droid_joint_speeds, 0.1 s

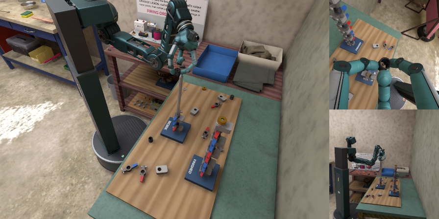R joints 68 77 91 -27 -111 134, 140 -545 419, -57 -37 -74, -48 88 -7, 24, tips 0 -21 142, 16 9 153, 19 -11 99. Torso joints 546. Base. Camera -241 -1007 842, 39 56 -73, 83 -56 2

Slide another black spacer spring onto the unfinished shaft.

[-0.19, -0.04, 0.08, -0.16, 0.01, 0.06, 0.94, 0.000, 0.000, 0.000, 0.000, 0.000, 0.000, 0.000, 0.000, 0.000, 0.000, 0.000, 0.000, 0.00]
